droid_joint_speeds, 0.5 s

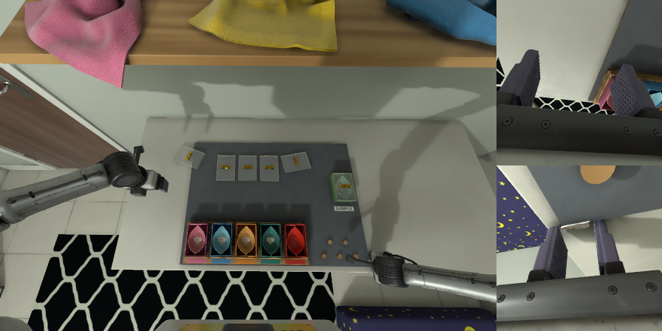R joints 41 76 -120 116 14 -57 -3, 137 -477 22, 1 -34 -94, 100 -3 2, 33. L joints 63 66 -96 116 65 -69 55, 392 335 167, 0 0 -100, -1 -100 0, 81. Torso joints 499. Base. Head 0 69. Camera 216 0 823, 36 0 -93, 0 -100 0

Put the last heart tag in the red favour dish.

[0.00, 0.00, 0.00, 0.00, 0.00, 0.00, 0.00, 0.77, 0.00, 0.00, 0.00, 0.00, 0.00, 0.00, 0.00, 0.14, 0.000, 0.000, 0.000, 0.000, 0.00, 0.00]
